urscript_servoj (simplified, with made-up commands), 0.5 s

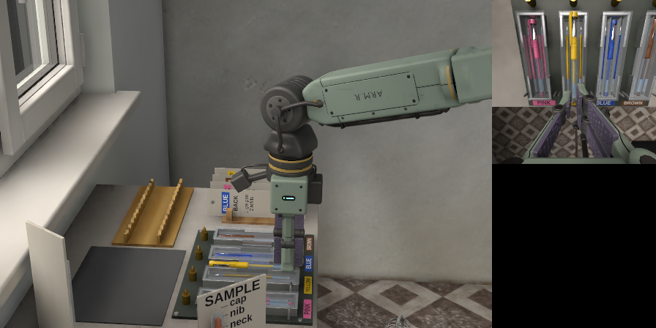R joints -98 102 105 114 85 72 -26, 554 306 45, 0 0 -100, 20 -98 0, 7. Torso joints 576. Base. Camera 313 1298 633, 27 -88 -39, -96 -30 0
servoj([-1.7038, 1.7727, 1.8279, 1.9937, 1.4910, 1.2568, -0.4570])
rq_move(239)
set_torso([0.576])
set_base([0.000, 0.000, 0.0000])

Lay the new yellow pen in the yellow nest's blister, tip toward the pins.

servoj([-1.7047, 1.7660, 1.8326, 1.9873, 1.4907, 1.2536, -0.4496])
rq_move(244)
set_base([0.000, 0.000, 0.0001])
